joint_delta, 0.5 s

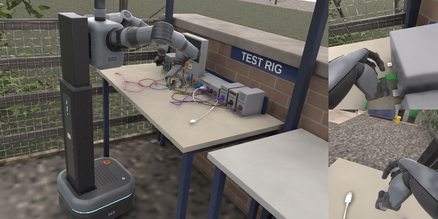R joints 84 110 -104 120 -86 102 45, 280 -436 990, 4 -47 -88, -97 19 -15, 18, tips 17 23 108, 26 71 109, 6 44 75, -13 40 67. L joints 93 34 -119 56 -99 65 -28, 713 221 887, 45 -6 -89, 4 -99 9, 10, tips 17 -28 107, 26 -65 109, 6 -44 75, -13 -40 67. Torso joints 676. Base. Camera -772 -1588 1568, 59 70 -41, 78 -62 7

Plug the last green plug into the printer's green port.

R500500500500500500500501t500500500i500500500m500500500r500500500 L494486498486505518489501t500501500i500500500m500500500r500500500 B500500500
